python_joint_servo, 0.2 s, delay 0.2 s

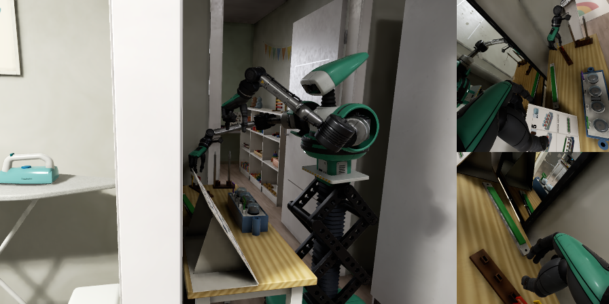R joints 79 68 -88 73 119 -46 -48, 564 -393 128, 2 6 -100, 79 61 6, 31, tips 15 24 125, 23 70 126, 6 70 126, -10 41 66, -21 39 59. L joints 91 46 -54 92 98 -88 -13, 505 147 424, 0 0 -100, -50 87 0, 48, tips 15 -4 124, 15 -90 125, 6 -44 74, -10 -41 66, -22 -40 60. Torso joints 290. Base. Camera 826 1310 549, -24 -95 -18, -97 24 3
right.servo_j([1.381, 1.181, -1.541, 1.268, 2.084, -0.805, -0.839])
right.gripper.move(0.031)
right.move_thumb(0.015, 0.024, 0.125)
right.move_index(0.023, 0.070, 0.126)
right.move_middle(0.006, 0.070, 0.126)
right.move_ring(-0.010, 0.041, 0.066)
right.move_little(-0.021, 0.039, 0.059)
left.servo_j([1.596, 0.807, -0.941, 1.607, 1.711, -1.540, -0.222])
left.gripper.move(0.048)
left.move_thumb(0.015, -0.004, 0.124)
left.move_index(0.015, -0.090, 0.125)
left.move_middle(0.006, -0.044, 0.074)
left.move_ring(-0.010, -0.041, 0.066)
left.move_little(-0.022, -0.040, 0.060)
torso.move(0.290)
base.move(0.000, 0.000, 0.000)

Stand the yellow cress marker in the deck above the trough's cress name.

right.servo_j([1.449, 1.148, -1.649, 1.126, 1.992, -0.758, -0.577])
right.move_little(-0.021, 0.040, 0.059)
left.servo_j([1.597, 0.806, -0.940, 1.607, 1.712, -1.541, -0.222])
left.move_little(-0.021, -0.040, 0.060)
